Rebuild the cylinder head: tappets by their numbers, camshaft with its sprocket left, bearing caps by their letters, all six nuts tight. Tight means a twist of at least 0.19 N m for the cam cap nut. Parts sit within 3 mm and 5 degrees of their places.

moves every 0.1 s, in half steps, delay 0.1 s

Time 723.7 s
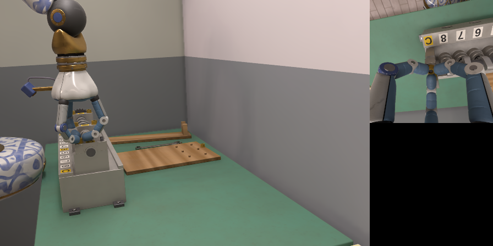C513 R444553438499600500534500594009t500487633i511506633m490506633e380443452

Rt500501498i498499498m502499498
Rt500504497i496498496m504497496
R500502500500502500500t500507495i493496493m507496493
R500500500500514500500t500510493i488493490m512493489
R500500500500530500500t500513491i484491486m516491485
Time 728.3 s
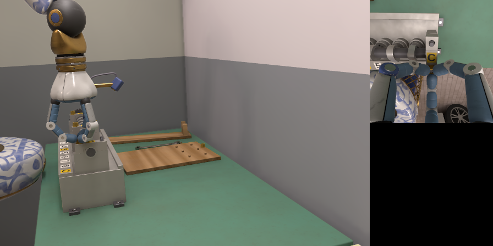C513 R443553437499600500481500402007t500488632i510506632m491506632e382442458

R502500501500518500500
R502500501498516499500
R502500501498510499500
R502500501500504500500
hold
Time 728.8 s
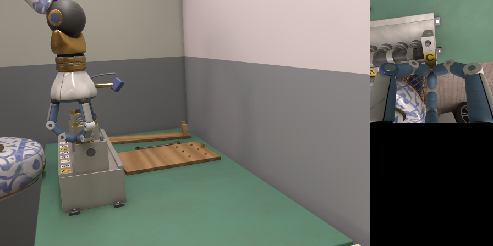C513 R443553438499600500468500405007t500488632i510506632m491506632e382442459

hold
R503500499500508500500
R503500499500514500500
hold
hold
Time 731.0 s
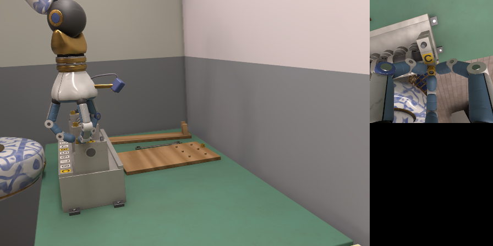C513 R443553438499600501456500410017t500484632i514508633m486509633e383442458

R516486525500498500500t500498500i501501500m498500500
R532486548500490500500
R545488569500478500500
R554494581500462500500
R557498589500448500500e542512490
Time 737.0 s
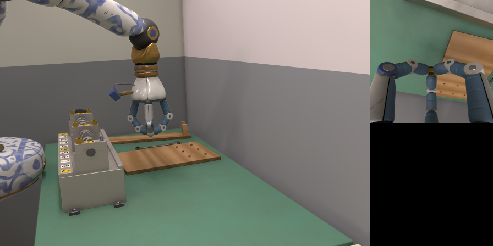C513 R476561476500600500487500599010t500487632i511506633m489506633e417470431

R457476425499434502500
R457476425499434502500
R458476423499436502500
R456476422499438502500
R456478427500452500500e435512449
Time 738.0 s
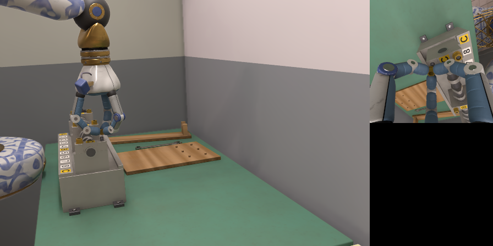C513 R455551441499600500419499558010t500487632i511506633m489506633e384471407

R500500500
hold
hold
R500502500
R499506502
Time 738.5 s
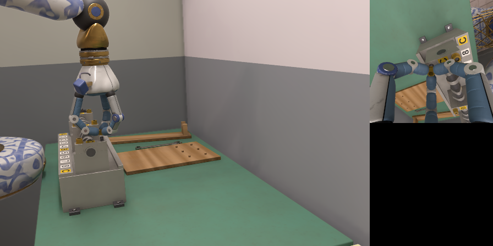C513 R454551441499600500419499558010t500487632i511506632m489506633e384471406

R499506502
R500506500
R500506500
R500504500
R500502500
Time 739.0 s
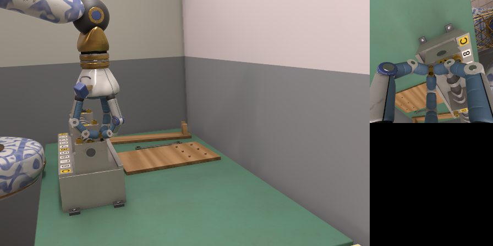C513 R454553441499600500419499558010t500487632i511506632m489506633e384471406

hold
hold
R500500500500514500500
R500500500500536500500
R500500500500566500500
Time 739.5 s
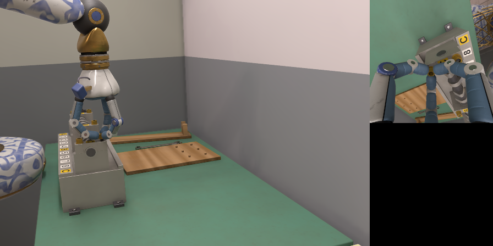C513 R454553441499600500424499565010t500487632i511506632m489506632e384471407

R500498500498594499500
R500498500498606499500i495498497m504497497e495460543
R500498500500610500500t500503498i494497497m505496497
R500498500500610500500t500504498
R500498500500610500500
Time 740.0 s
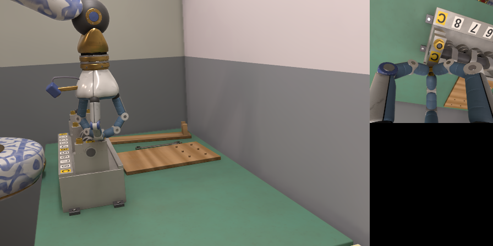C513 R454554441499600500505500600008t500487632i511505632m490506632e384461417

R500498500500610500500e499466549
R500498500500610500500
R500498500500608500500i494498496
R498498499500608500500e503476546
R500500500500610500500
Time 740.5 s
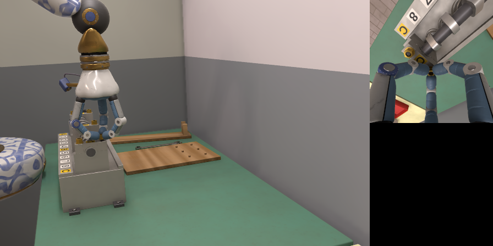C513 R454553441499600500589501546008t500487632i510505632m490506632e385451431

R500500500500608500500
R500498500500608500500e502486537
R500498500500610500500
R500498500498610499500
R500498500498610499500e504492525
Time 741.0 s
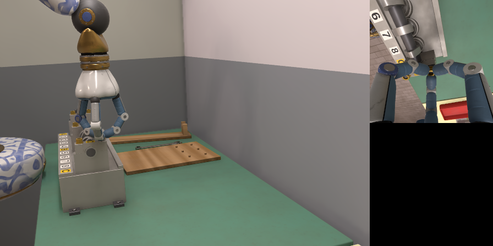C513 R454554441499600500584501446008t500488632i510505632m490506632e386447442

R500500500500608500500
R500500500500608500500
R499498502498610499500
R499498502498610499500
R500498500500608500500e502498511
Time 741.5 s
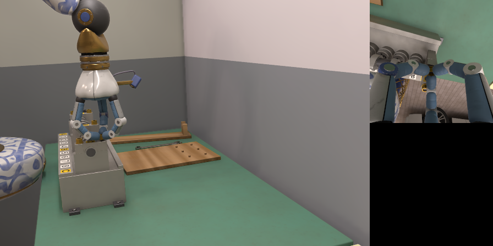C513 R454554441499600499496499400008t500488632i510505632m490506632e388446449

R500498500501608498500
R500500500498610499500
R502500501498610499500
R502498501500610500500
R500498500500602500500t500502498i496497497m504497497e502500505
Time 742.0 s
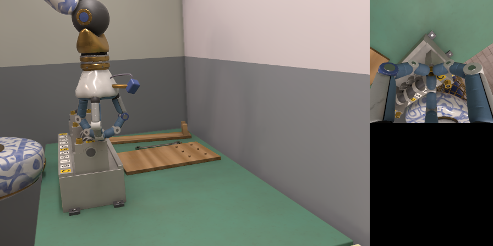C513 R454554441499600500412499453008t500488632i510506632m490506632e389445453

R502498501498570499500t500501499i499499499m502499499
R502498501498530499500t500499500i500501500m499500500
R502500501500494500500t500499500i501501500m499500500
R500500500500468500500t500498500m498500500
R500500500500436500500t500497500i502501499m498500500
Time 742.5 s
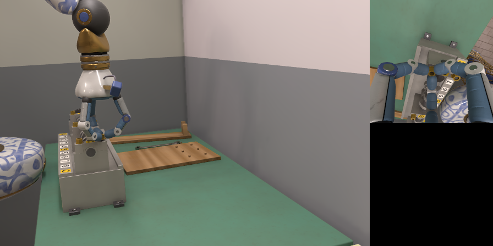C513 R455553441499600499401499486011t500487632i512507633m489507633e389445454

R500500500500406500500m497501499
R500500500501394503500
R500500500501392503500m499501500e496504482
R500500500500392500500i501501500
R498500499500392500500
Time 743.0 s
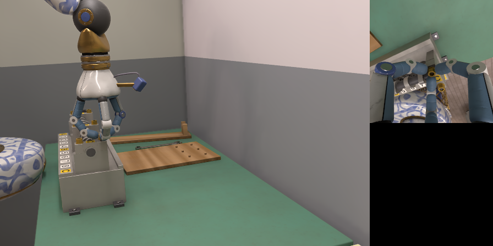C513 R455554441499600499450499414016t500484632i514508632m486508632e389445451

R499500502502392501500e496502482
R500500500502394501500t500499501
R501498498500394500500
R500500500500392500500e496504475
R500500500502392501500
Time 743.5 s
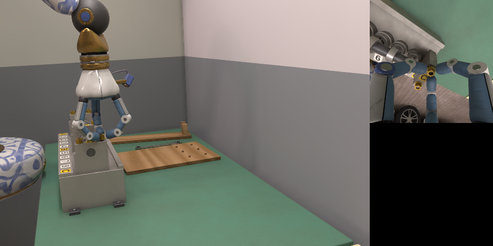C513 R455553441499600499547500412017t500483633i514508632m486508633e387446447

R501500498500392500500
R500500500500394500500e496510471
R499500502500392500500
R500500500500394500500e495514462
R500500500499394502500
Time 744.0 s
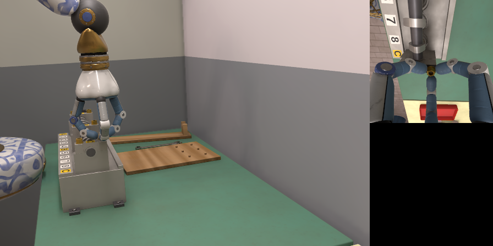C513 R454554441500600500600500495018t500483633i514508632m486508633e386448439

R501500498500392500500
R500500500502392501500e495522454
R499500502500392500500
R500500500500394500500e497530448
R500500500500394500500
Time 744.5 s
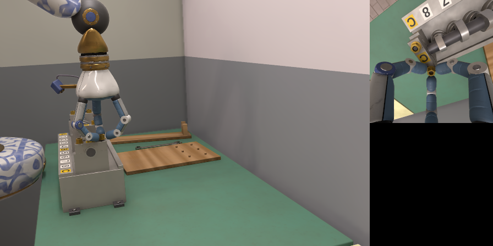C513 R455554441499600500556501583018t500483633i514508632m486508633e384453428

R501500498500394500500
R500500500500392500500e501542449
R499500502500394500500
R500500500500392500500
R500500500500392500500
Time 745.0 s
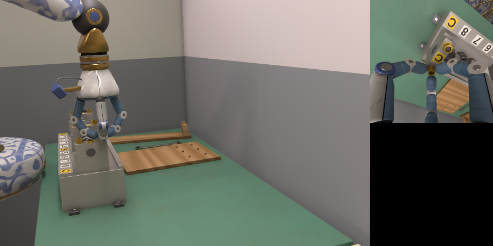C513 R454554441499600500458500591018t500483633i514508632m486508633e384464413

R500500500500394500500e509548458
R500500500500394500500
R500500500500394500500
R500500500500396500500t500503500i498499501m502498500
R500500500500422500500t500505500i496498501m504497500e508536477
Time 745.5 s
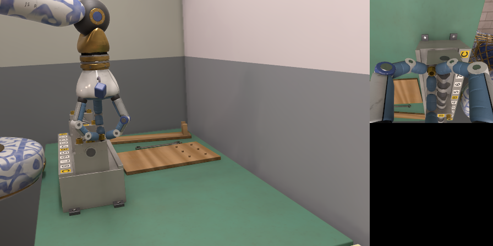C513 R455553441499600500401499513017t500483633i514508632m486508633e385476403

R500500500500452500500t500505500m504497500
R499500502500478500500t500505500i495497500m505498500
Rt500502500i497498500m500501500
R500500500500500500500t500501498i497498497m503499497
Rt500503496i494496494m506497495
R500502500500502500500t500503497i495497495m505497496
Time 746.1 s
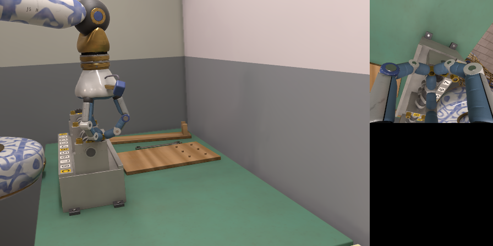C513 R455553441499600500402499481010t500488633i511507634m488507633e386481400

R500500500500516500500m505497497
R500498500500534500500t500502499
R500498500500566500500
R500500500500596500500
R500500500500608500500e493458531
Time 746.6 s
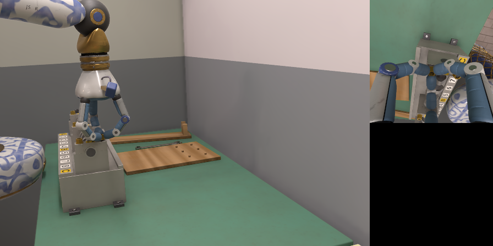C513 R454554441499600500400499509009t500488632i511506632m489506632e385478402

R500498500500610500500t500503498i494498497
R500498500500608500500t500504498m505496497
R500500500500608500500i493497496
R500500500500610500500e500458542
R502498501499608502500
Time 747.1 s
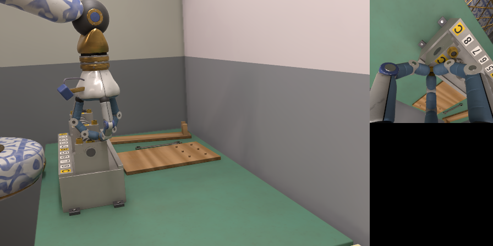C513 R454554441499600500457500590008t500488632i511506632m490506632e384465412

R502500501500608500500
R501500503500610500500e499464551
R500498500500608500500
R502500501500610500500
R502500501500610500500e505474546
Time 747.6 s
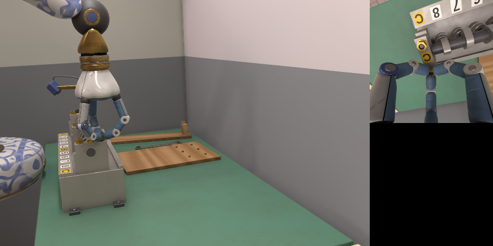C513 R454554441499600500556500583008t500488632i511506633m490505632e384454426

R500500500500608500500
R500500500500608500500
R502500501500608500500e505486538
R500500500500608500500
R500500500500610500500
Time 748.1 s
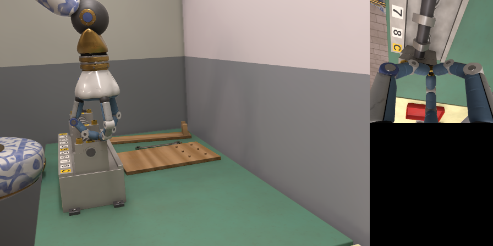C513 R454554441499600500600501494008t500488633i510505632m489505632e386448438

R500500500500610500500e508492526
R500500500500610500500
R500500500500610500500
R500500500500608500500
R500500500500608500500e505498517
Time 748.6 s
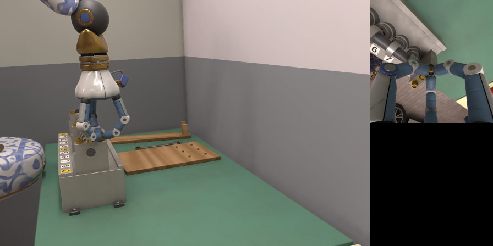C513 R454554441499600500545500411008t500488632i510506632m489505632e387446446

R500500500500608500500
R500498500500610500500
R500498500498610499500
R500500500498608499500e503498510
R500500500500608500500
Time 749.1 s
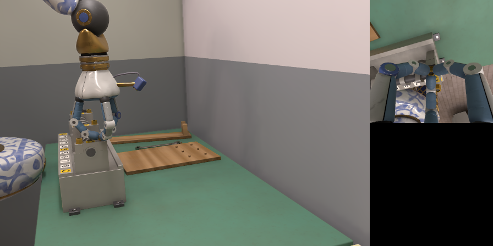C513 R454554441499600500445499416008t500488633i510506632m489505633e389445452

R500500500500610500500
R502500501500602500500t500503497i496498497m504497497
R502498501500568500500t500501499i498499499m502499499
R500498500500530500500t500499500i501500500m499500500
R500500500498496499500t500498501i501500500m499500500
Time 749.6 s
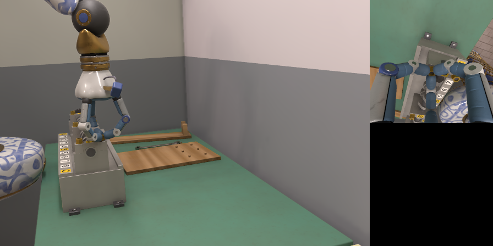C513 R454554441499600500400499492009t500488632i511506633m489506633e390445454

R500500500500468500500t500498500i501501499m498501499
R500500500499434502500t500497500i502501500m498501500
R500500500500406500500t500497500i503502500m497502500e497502486
R500498500500396500500i502501500m498501500
R500498500500394500500
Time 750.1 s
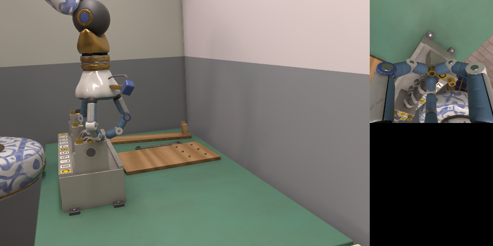C513 R455554441499600499413499451015t500484633i513508633m486507633e389445453

R501500503502392501500
R500500500502392501500m500501500e497504480
R499500497500394500500
R498500499500394500500
R499500502500392500500e497506478
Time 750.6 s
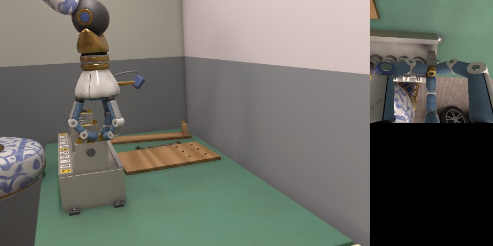C513 R454554441499600500496500400017t500483633i514508633m485508633e388445449

R500500500500394500500
R501500498501394503500
R500500500499392502500
R500500500500392500500e494510468
R500500500502394501500
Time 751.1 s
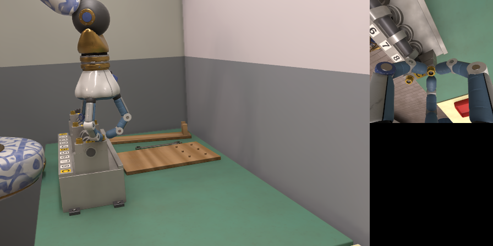C513 R454554441499600499583501445017t500483633i514508633m485509633e387447443

R500500500502394501500
R502500501500394500500
R500500500500394500500e495518456
R500500500500392500500
R500500500500392500500
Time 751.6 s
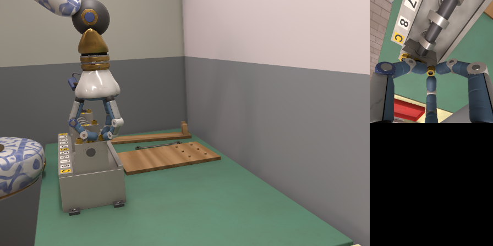C513 R454554441499600500591501542017t500483633i514508633m485509633e385451433

R499500502500394500500e497530450
R500500500500394500500
R501500498500394500500
R500500500500394500500
R500500500500392500500e504544448
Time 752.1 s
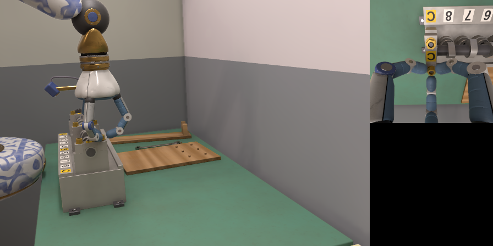C513 R455554441499600500511500599017t500483633i514508633m485509633e384458420

R500500500500392500500
R500500500500394500500
R500500500500394500500
R500500500500394500500e509548463
R500502500500394500500
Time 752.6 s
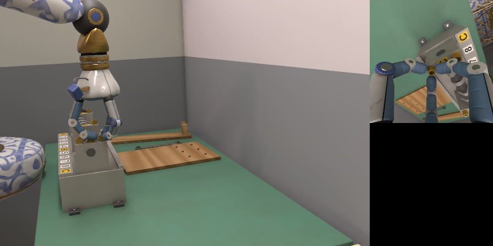C513 R454554441499600500421499561017t500483633i514508633m485509633e384470407

R500502500500398500500t500503500i497499500m502498500
R499500502500422500500t500505500i496498500m504497500
R500500500500452500500t500505500i496497500
R500500500500478500500t500505500i496497500m505498500
Rt500500499i499499499m501500499
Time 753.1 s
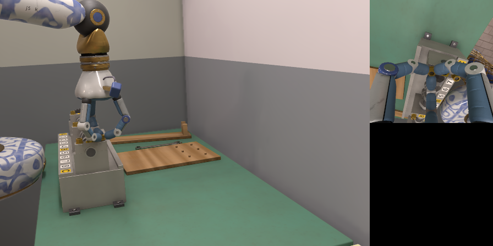C513 R455554441499600500401499487010t500487633i511507633m488506633e386480400

Rt500502498i496498497m504498497
Rt500504496i493496494m507497494
R500500500500502500500
R500500500500514500500t500503498i494497496m505498497e502500501
R500498500500534500500
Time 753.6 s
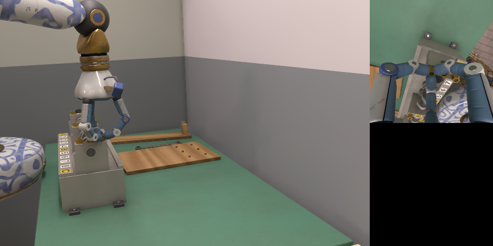C513 R455554441499600500401499485009t500488632i511506633m489506632e386480400

R500498500500566500500
R500498500500596500500m505497497
R500498500500608500500t500503498i494497496m505496496e495456532
R500498500500608500500
R499498502500608500500
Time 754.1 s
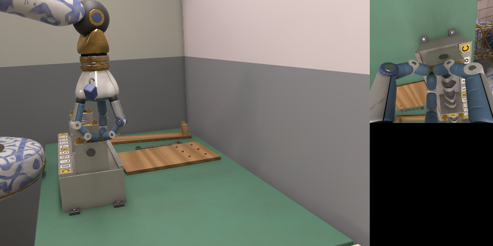C513 R454554441499600500414499551008t500488632i510506632m489506632e385472406

R501498503500608500500
R502498501500608500500e499460544
R500498500500608500500
R500498500500608500500
R502498501500608500500e503466550
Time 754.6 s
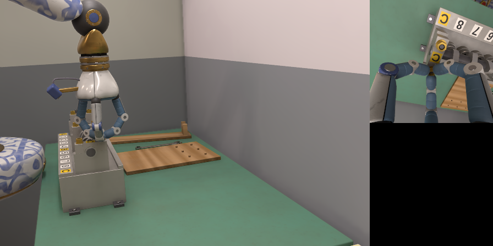C513 R454554441499600500499500600008t500488632i511506632m490506632e384460418

R502498501500608500500
R500498500500608500500
R500498500500608500500e505474546
R500498500500608500500
R500498500500610500500
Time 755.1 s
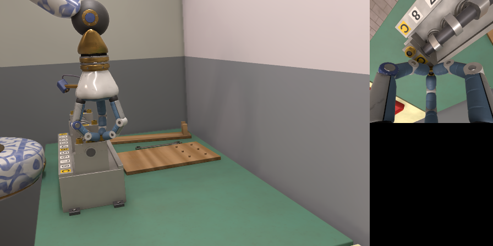C513 R454554441499600500586501552008t500488632i511505632m490506632e385451431

R500498500500610500500e505486538
R502498501500608500500
R500498500500608500500
R500498500500608500500m504497498e504492529
R500498500500608500500
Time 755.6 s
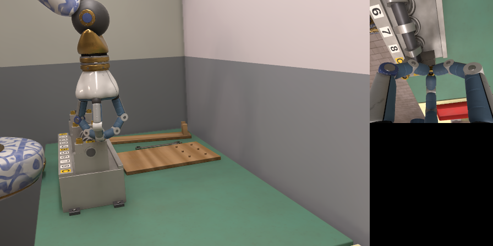C513 R454554441499600500588501452008t500488632i510505632m489505632e387447442

R500498500500608500500
R500498500498608499500e503494520
R500498500498610499500
R500498500500610500500
R499498502500608500500
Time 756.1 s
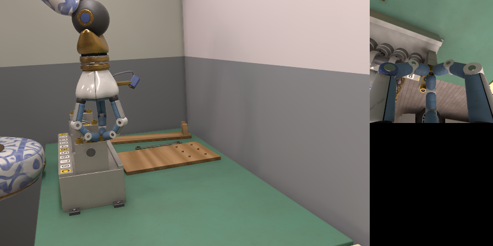C513 R454554441499600499504499400008t500488632i510505632m489505633e388446448

R500498500498608499500e502498513
R500498500498608499500
R500498500500608500500
R500498500500610500500
R500498500498602499500t500503498i496498497m504497497
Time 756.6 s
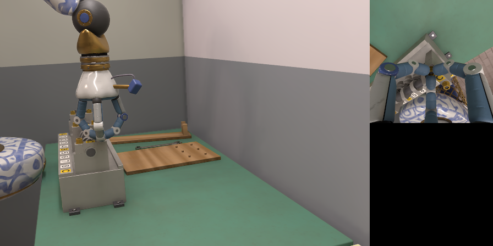C513 R454554441499600500416499446008t500488632i510506632m489506633e389445452

R502498501498568499500t500501499i498499499m501499499
R502498501500530500500t500499500i501500500m499500500
R500498500500496500500t500498500i501500500m499500500
R500498500500468500500t500498500i501501500m498501500e495500492
R500498500500434500500t500497500i502501500
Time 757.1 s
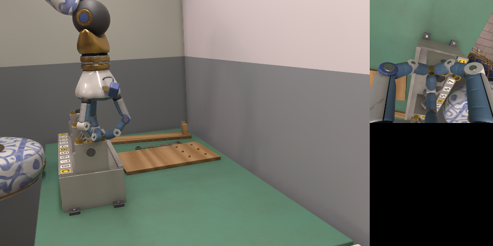C513 R454554441499600500400499492011t500487632i512506633m488506633e390445455

R500500500500404500500i502501499m498501500
R499500502500392500500i502501499m498501500
R500500500502390501500t500499500e495502483
R500500500502390501500i501501500
R500500500500390500500
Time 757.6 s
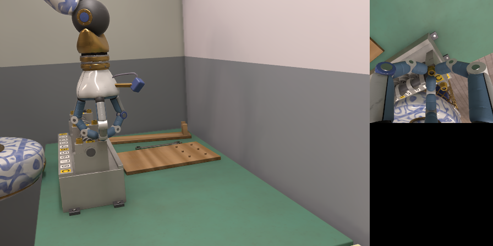C513 R455554441499600499440499420017t500484632i514508632m485508633e389445452

R500500500500392500500e496502482
R500500500500392500500
R501500498500392500500
R500500500499390502500e496506475
R500500500501392503500
